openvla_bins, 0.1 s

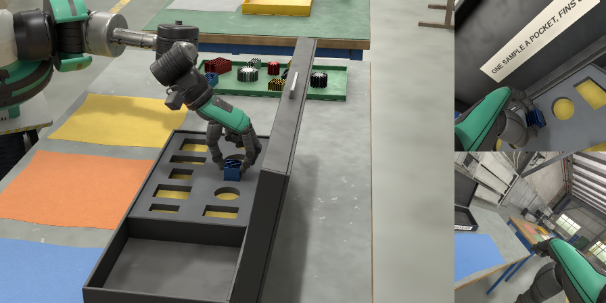R -646 -149 1209, 18 98 6, 35 -1 -94, 96, tips 15 -12 123, 21 106 124, 4 106 125, -13 107 122, -28 104 102. L 7 23 1376, 3 88 47, -100 -2 10, 25, tips 14 -31 124, 23 -69 125, 6 -71 124, -10 -43 56, -22 -42 50. Base. Camera 719, -1 -89 -45

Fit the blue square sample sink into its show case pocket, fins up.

128 128 128 128 128 128 255 128 128 128 128 128 128 128 128 128 128 128 128 128 128 128 128 128 128 123 126 130 27 128 128 128 128 128 128 128 128 128 128 128 128 128 128 128 128 128 128
